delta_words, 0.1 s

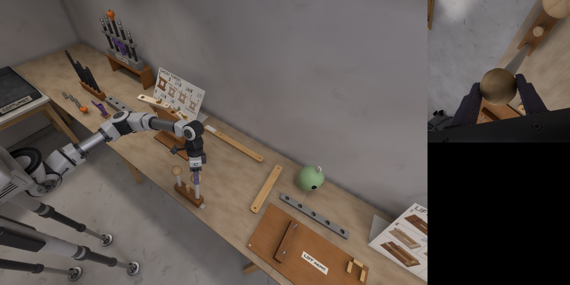R -41 757 389, 5 91 -41, -11 41 91, 49. Base. Camera 1050, 4 79 61, 100 -5 0

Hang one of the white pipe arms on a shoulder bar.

R right 1 up 53 away 23 ccw 10 close 10 B500500500
